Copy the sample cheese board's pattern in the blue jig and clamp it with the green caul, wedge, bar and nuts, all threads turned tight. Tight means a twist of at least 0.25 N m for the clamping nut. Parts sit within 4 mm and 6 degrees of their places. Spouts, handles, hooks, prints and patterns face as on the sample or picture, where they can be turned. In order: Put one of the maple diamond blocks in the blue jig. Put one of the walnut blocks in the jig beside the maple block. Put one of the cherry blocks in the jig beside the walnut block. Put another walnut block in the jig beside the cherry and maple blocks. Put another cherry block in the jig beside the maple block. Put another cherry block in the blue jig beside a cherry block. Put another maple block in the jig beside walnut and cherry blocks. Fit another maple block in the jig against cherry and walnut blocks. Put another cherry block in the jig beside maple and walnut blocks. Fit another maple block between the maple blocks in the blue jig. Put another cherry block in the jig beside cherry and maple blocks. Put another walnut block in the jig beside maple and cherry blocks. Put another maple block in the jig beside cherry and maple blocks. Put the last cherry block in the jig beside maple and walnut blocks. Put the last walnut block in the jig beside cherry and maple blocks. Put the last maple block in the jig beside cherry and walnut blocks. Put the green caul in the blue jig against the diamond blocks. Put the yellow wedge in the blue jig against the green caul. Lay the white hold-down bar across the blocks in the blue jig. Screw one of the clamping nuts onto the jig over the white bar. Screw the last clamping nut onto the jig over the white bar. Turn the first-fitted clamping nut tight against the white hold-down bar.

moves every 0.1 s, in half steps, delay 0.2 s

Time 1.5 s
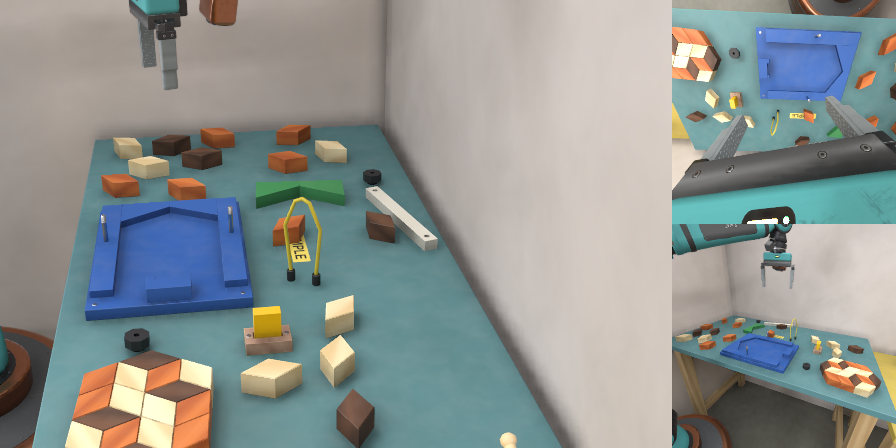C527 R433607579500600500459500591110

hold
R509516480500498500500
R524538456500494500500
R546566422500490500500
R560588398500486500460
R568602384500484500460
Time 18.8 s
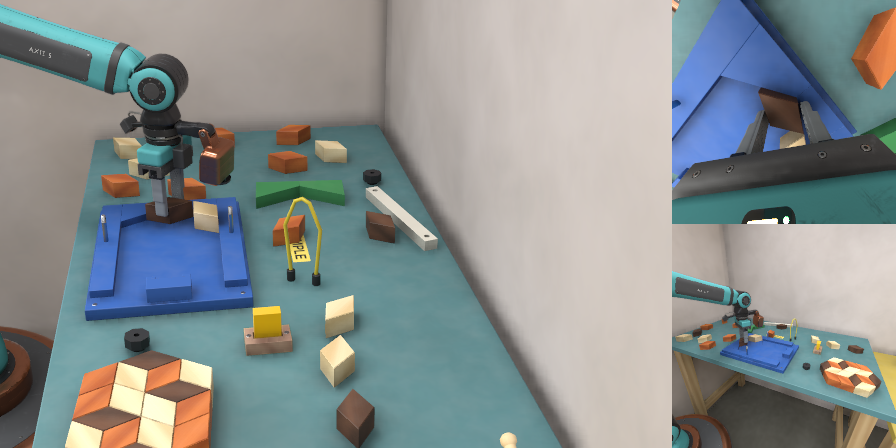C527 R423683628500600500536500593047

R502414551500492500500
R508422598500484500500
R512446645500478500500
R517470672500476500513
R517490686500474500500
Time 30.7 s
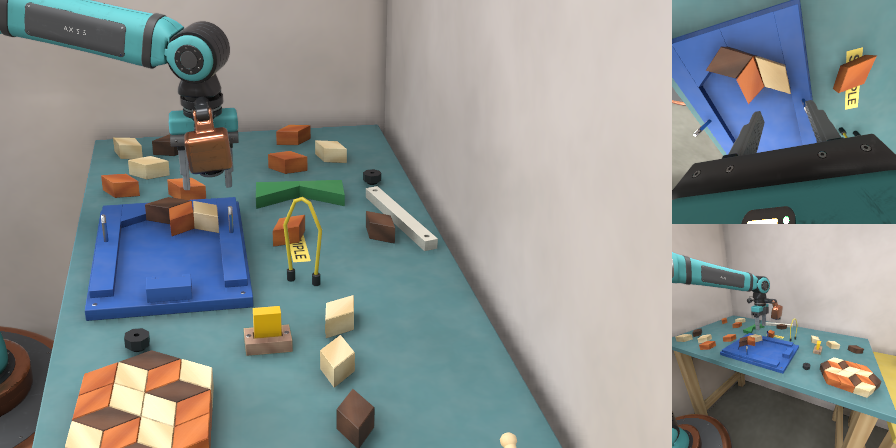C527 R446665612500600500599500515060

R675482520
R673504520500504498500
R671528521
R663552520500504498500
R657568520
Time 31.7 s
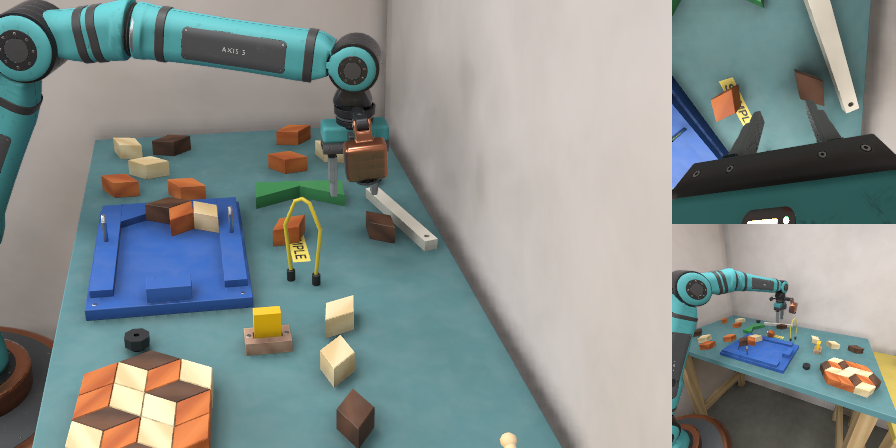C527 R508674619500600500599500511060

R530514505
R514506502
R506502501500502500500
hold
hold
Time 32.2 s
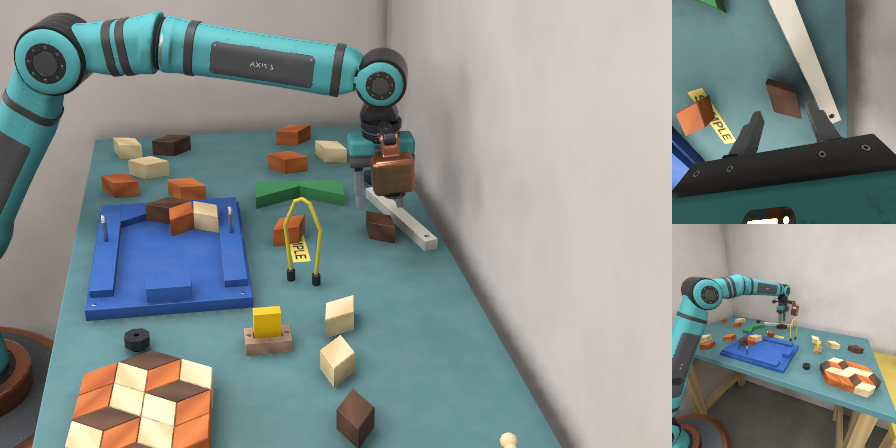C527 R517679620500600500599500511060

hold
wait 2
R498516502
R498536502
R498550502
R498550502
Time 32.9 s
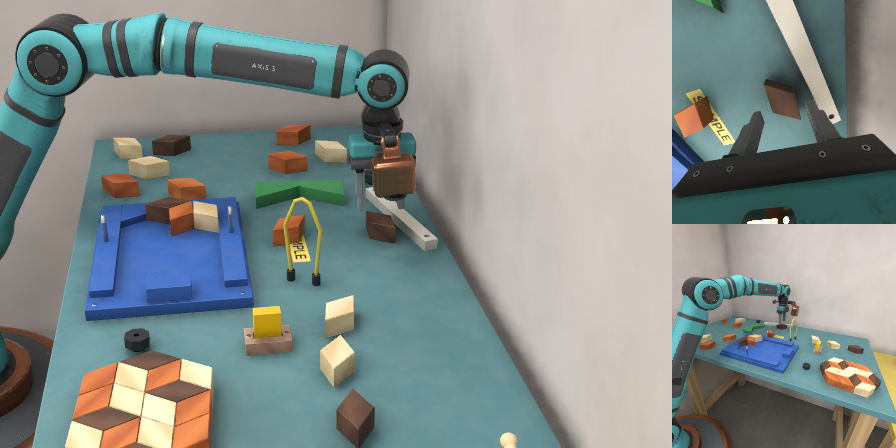C527 R518680620500600500599500510060

R496534500
hold
hold
R498498502500500498470
hold
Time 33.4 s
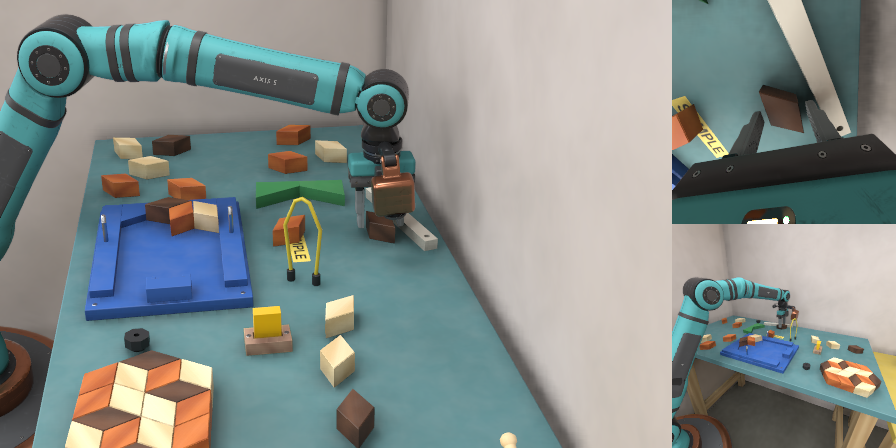C527 R518688620500600500599500510060

hold
hold
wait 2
R486468499500494500500
R468442495498488500500
R427416488498474500500
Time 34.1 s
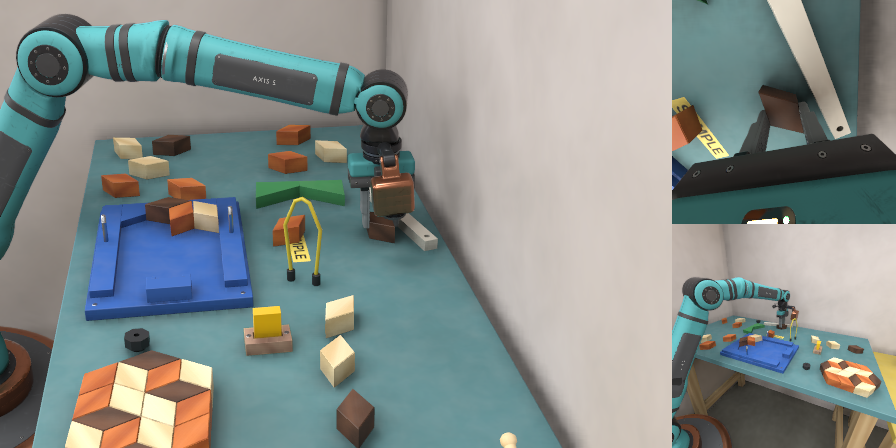C527 R518688620501600500599499510041

R387408482498458500500
R358408478500446500500
R341410477500440500500
R334416477499438502500
R332422475499438502500
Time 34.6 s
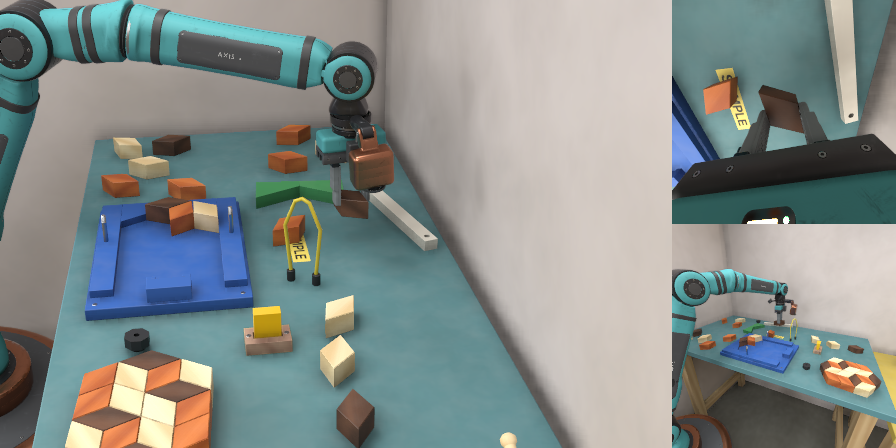C527 R502674618501600500595499532041

R329432474499436502500
R325444475500434500500
R320468475500432500500
R319492474500432500500
R326518473499434501500
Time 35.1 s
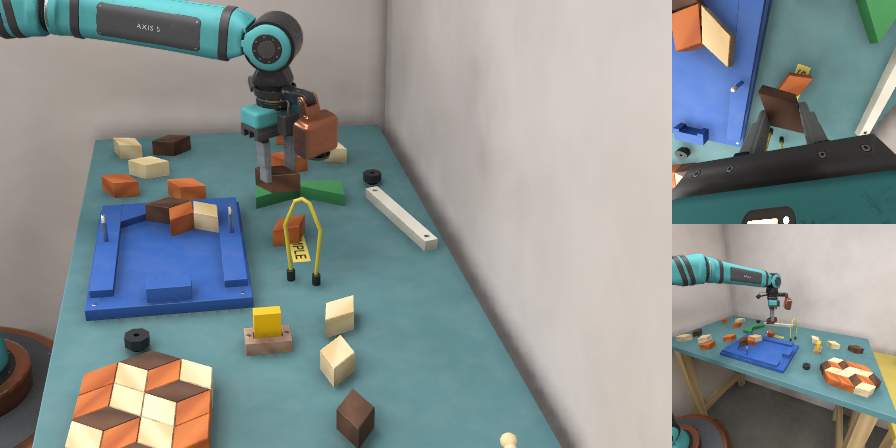C527 R470661613501600500574500567041

R339538475498440501500
R374550480498452501500
R411554487500468500500
R448546494500480500500
R472532497
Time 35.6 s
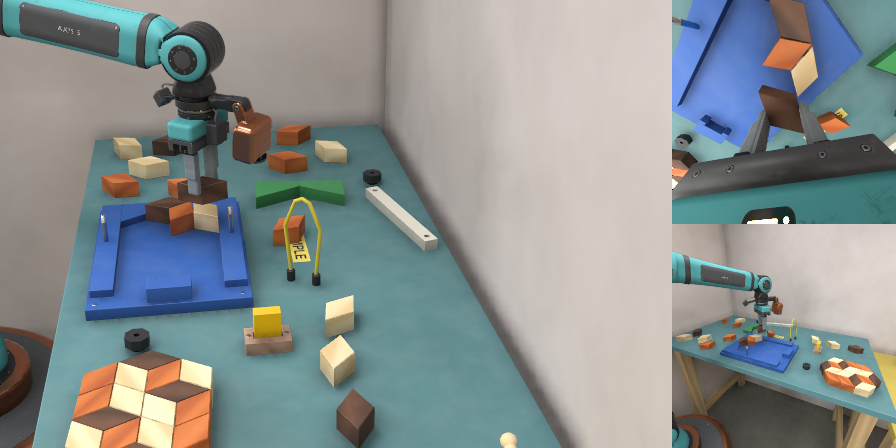C527 R439667608501600500540500592041

R485516500
hold
hold
hold
hold
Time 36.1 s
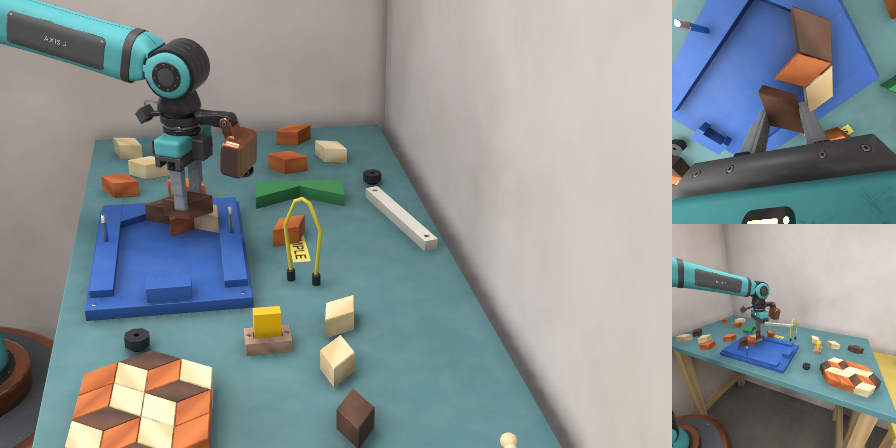C527 R435671607501600500536500593041

R498526501
R498552501
R498566501501500502500
R498562501
R496544501
R496526501
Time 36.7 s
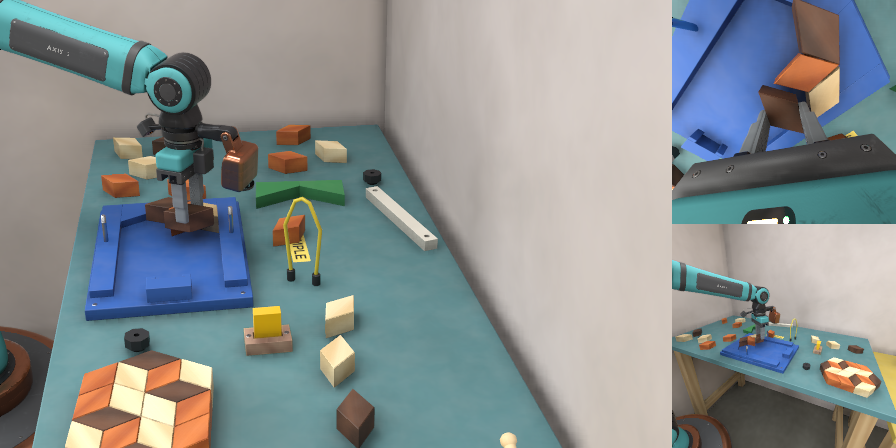C527 R435680607500600500536500593041

hold
R498502501499500498510
R498498501499500498506
hold
hold
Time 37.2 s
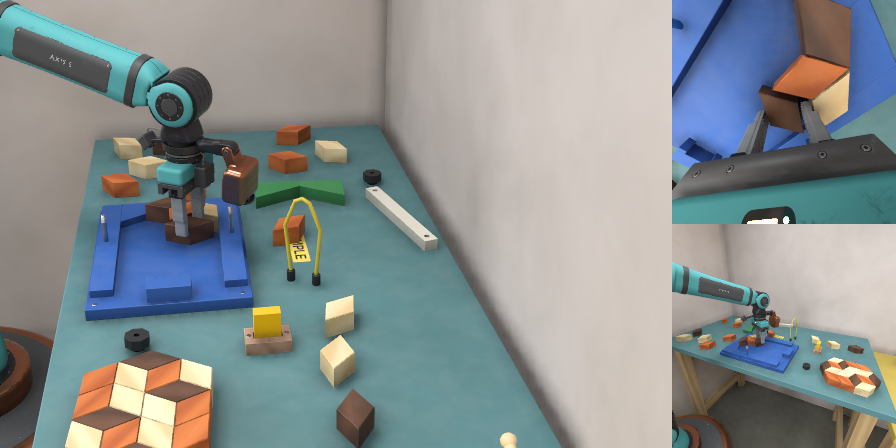C527 R435683608500600500536500593051

R498496501502500499500
R498490501513500495500
R497482499524500491500
R496478500535500486500
R496478501539500485500
R500484511532500488500
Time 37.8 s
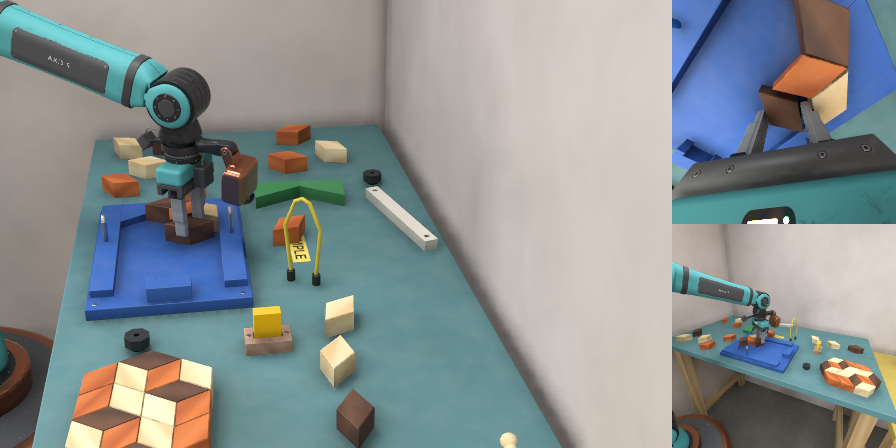C527 R435683608502600505536495593047

R503490518
R506494526
R506496526
R504498520
R503498512
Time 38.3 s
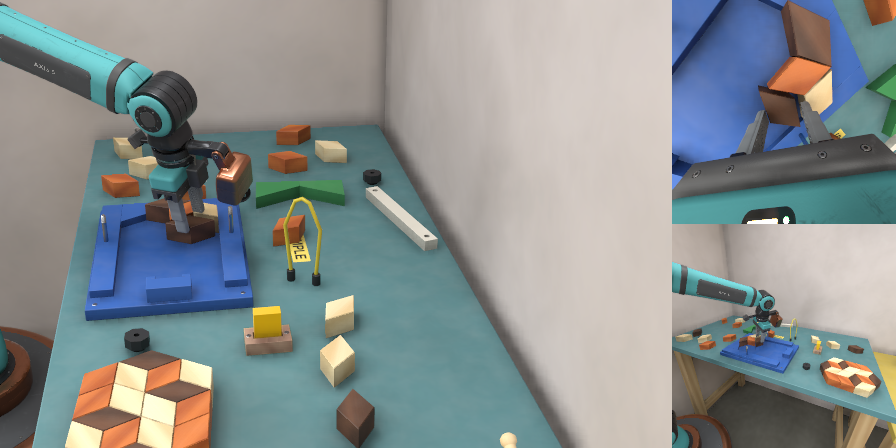C527 R436680609509597523535476590047

hold
hold
hold
hold
R496474495499496498500
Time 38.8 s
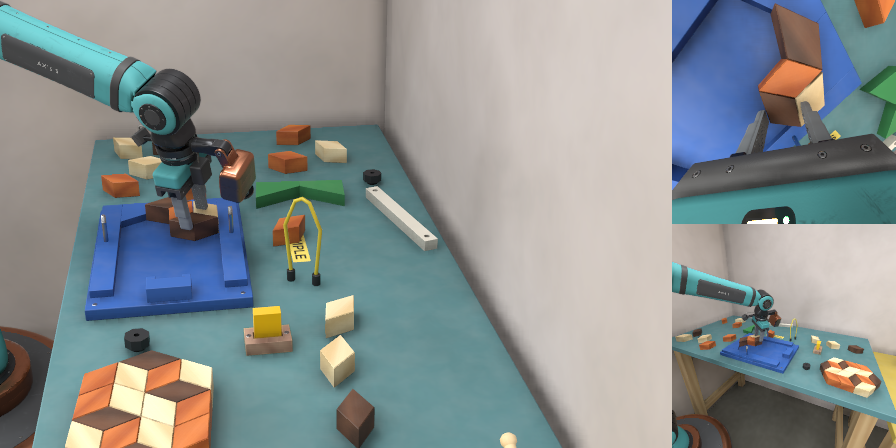C527 R437680612509597523535475590047

R500454500497490499500
R517448545493480498500
R540458602489472498513
R562472654484464497500
R570484679484462496500
R573492688485460498500
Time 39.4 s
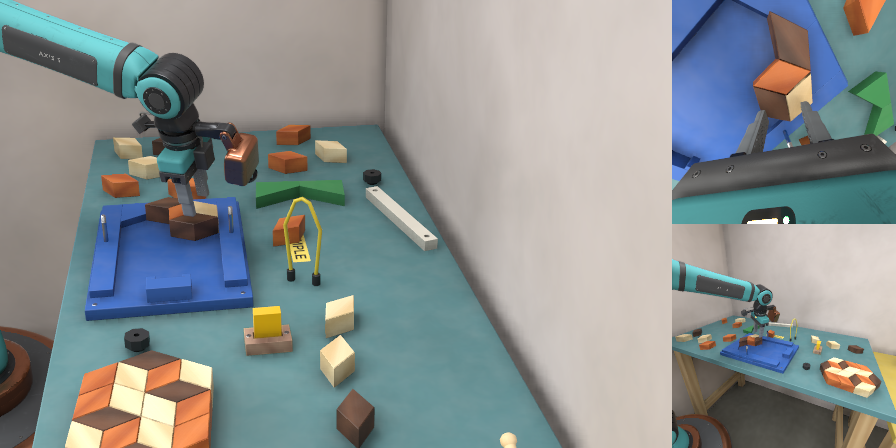C527 R440674619507598520526479594060

R573500690486460499500
R571506686486460500500
R569510681486460499500
R569516676488460500500
R568520672488460500500
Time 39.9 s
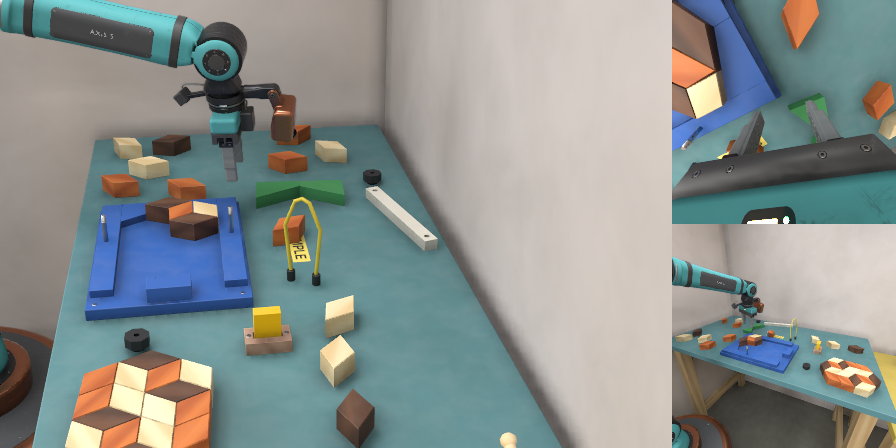C527 R453673650504599512503488599060

R565524666488462501500
R560524657490464503500
R549522631491470503500
R538518603493476503500
R525512567496484501500
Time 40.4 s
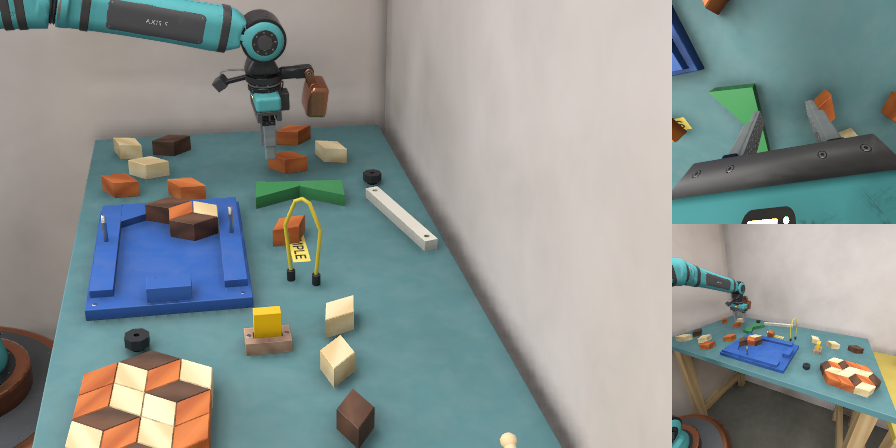C527 R466677681501600503478497597060

R515504540
R508502520500496500500
hold
hold
R497498501
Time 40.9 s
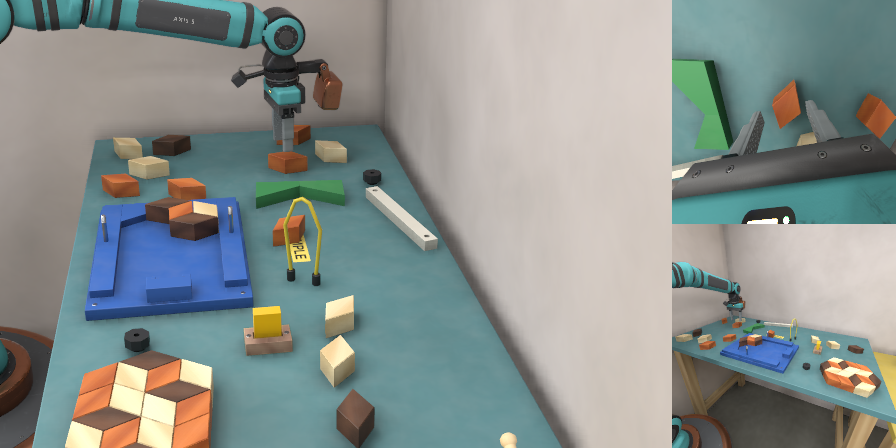C527 R471679695500600500467500594060

hold
hold
R498518499
R498538499
R498552499
R498550499
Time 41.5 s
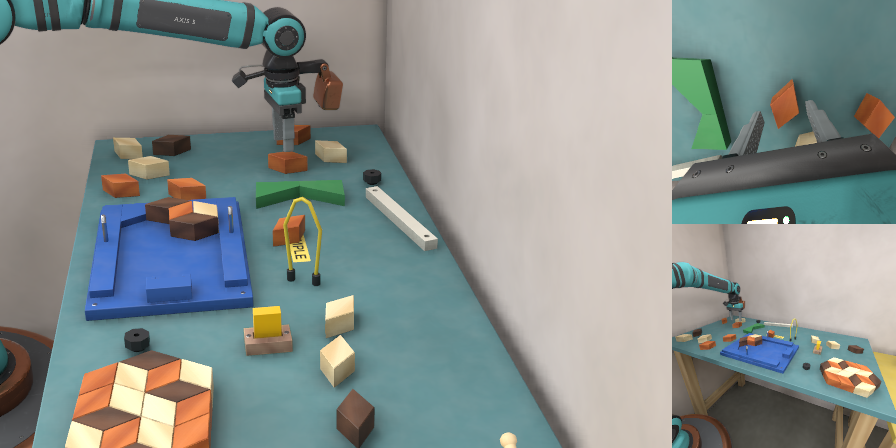C527 R471680696500600500467500594060

R498534499
hold
hold
R498500499501498498470
hold
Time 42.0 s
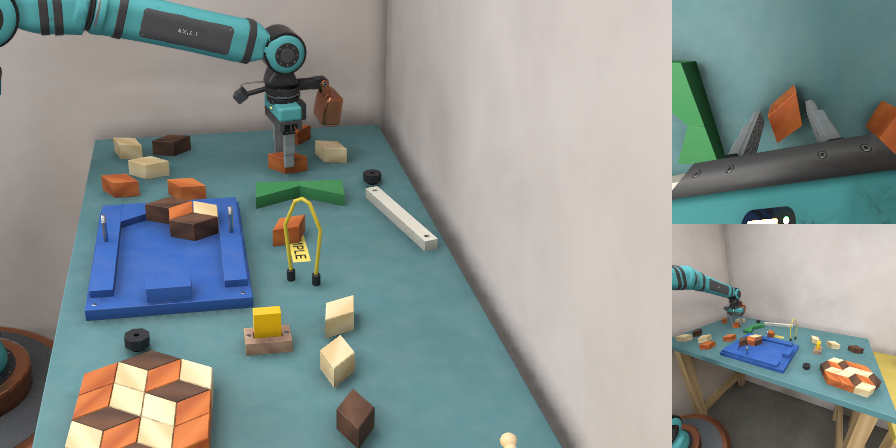C527 R471688696500600500467500594060

hold
R498498499500500500500
hold
hold
R495474485500494500500
R488450464500486500500
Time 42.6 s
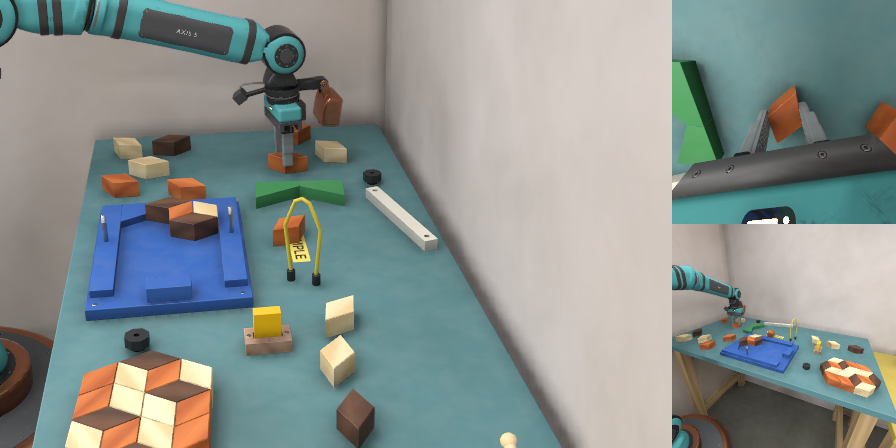C527 R471688696500600500466500594041

R475434423500468500500
R462432382500452500500
R455438352498440499500
R451442336498434499500
R448446332498432499500
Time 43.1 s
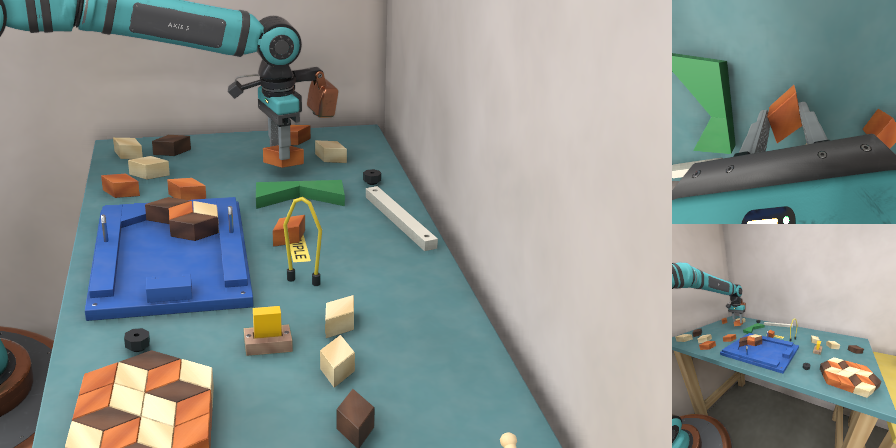C527 R469681687500600500455500589041

R448448329498430499500
R446454329499428501500
R445458327499428501500
R447460326498428501500
R447464325497428499500
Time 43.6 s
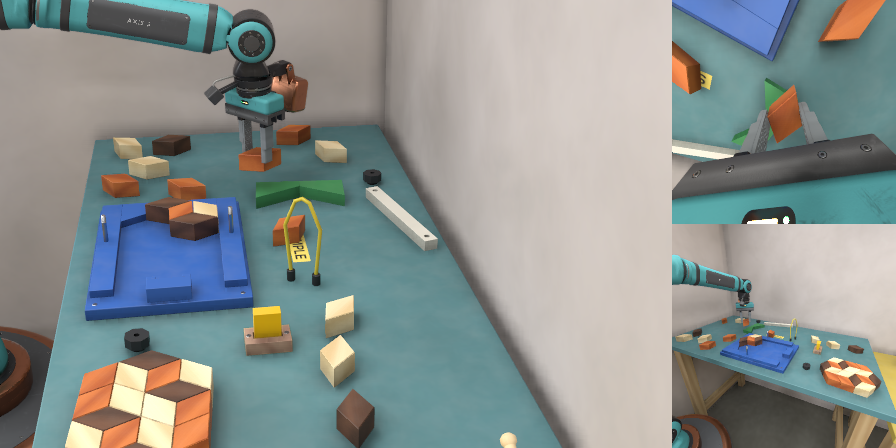C527 R460671656501600501421500561041

R445466324497428499500
R445474326498428501500
R446488332498432501500
R452506346498438500500
R461526379496452500500
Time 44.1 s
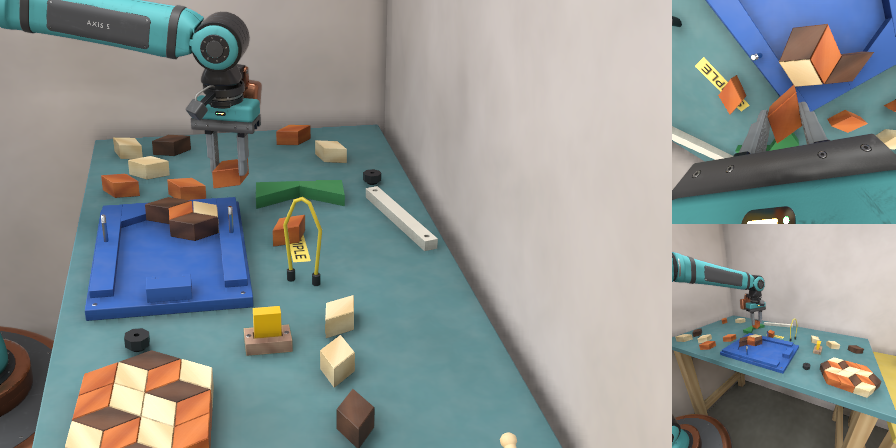C527 R450665623501600501402501518041

R473540414496466500500
R483540451498480500500
R491530475498488500500
R495516489
hold
